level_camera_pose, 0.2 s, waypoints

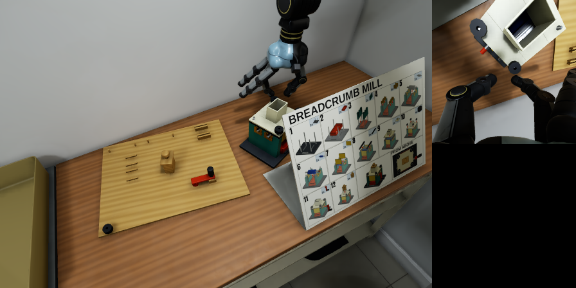R 172 509 681, -6 100 0, -100 -6 -1, 30, tips 0 -27 176, 30 125 157, 0 26 178, -30 125 157. Base. Camera 653, -6 74 67, 100 8 0
R543627420494600500400494499030t500500500i500500500m500500500r500500500 B500500500

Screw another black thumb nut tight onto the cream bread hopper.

R542627421495600501400495500030i500499501m500499500
